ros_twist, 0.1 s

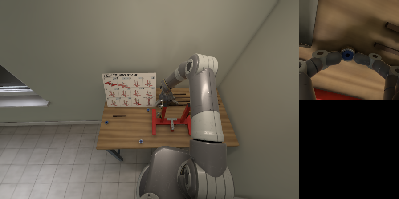R 610 173 14, 0 0 -100, 52 -86 0, 22, tips 0 -26 159, 30 111 168, 0 19 160, -30 114 166. Base. Camera 9 172 980, 54 12 -83, 22 -98 0

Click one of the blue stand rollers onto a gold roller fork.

twist: {linear: {x: -0.002, y: -0.005, z: 0.052}, angular: {x: 0.02, y: 0.00, z: -0.03}}
gripper: {position: 0.007}
thumb: {thumb_x: 0.000, thumb_y: 0.000, thumb_z: 0.000}
index: {index_x: 0.000, index_y: -0.013, index_z: 0.012}
middle: {middle_x: 0.000, middle_y: 0.000, middle_z: 0.000}
ring: {ring_x: 0.000, ring_y: 0.000, ring_z: 0.000}
cmd_vel: {linear: {x: 0.000, y: 0.000}, angular: {z: 0.00}}
